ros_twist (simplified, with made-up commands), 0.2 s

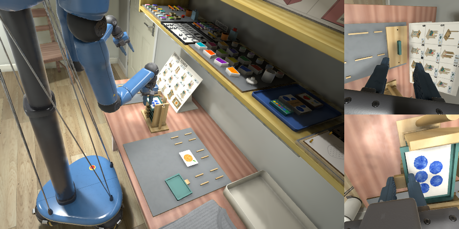R 419 3 162, 0 1 -100, 100 -6 0, 25. L 421 380 308, 53 0 -85, 82 -23 51, 46. Base. Camera -29 -920 954, 44 63 -64, 88 -44 17

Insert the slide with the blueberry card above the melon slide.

right_twist: {linear: {x: 0.037, y: -0.005, z: 0.000}, angular: {x: 0.00, y: 0.00, z: 0.00}}
right_gripper: {position: 0.020}
left_twist: {linear: {x: 0.000, y: 0.000, z: 0.000}, angular: {x: 0.00, y: 0.00, z: 0.00}}
left_gripper: {position: 0.046}
cmd_vel: {linear: {x: 0.000, y: 0.000}, angular: {z: 0.00}}
